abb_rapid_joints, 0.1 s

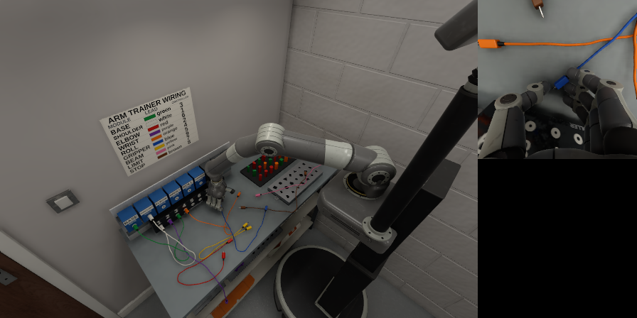R joints -40 72 -18 72 -141 -46 94, 626 318 26, 0 0 -100, -37 93 0, 26, tips 0 -26 176, 30 25 178, 0 24 178, -30 23 178. Torso joints 965. Base. Camera -53 759 1084, 56 -49 -67, -68 -74 -2
MoveAbsJ [-40.2,72.4,-17.9,71.8,-140.6,-46.3,93.6], vmax, fine, tool0;
g_MoveTo 26.2;
Set_thumb [0.0,-25.9,175.7];
Set_index [30.3,25.4,178.5];
Set_middle [0.0,23.6,178.0];
Set_ring [-30.3,22.9,178.0];
Set_torso [965.2];
Set_base [0.0,0.0,0.0];

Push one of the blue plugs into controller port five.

MoveAbsJ [-40.5,71.3,-18.1,72.8,-140.6,-46.4,93.5], vmax, fine, tool0;
g_MoveTo 24.4;
Set_thumb [0.0,-25.7,175.7];
Set_index [30.3,27.5,178.7];
Set_middle [0.0,22.6,178.0];
Set_ring [-30.3,22.5,178.3];
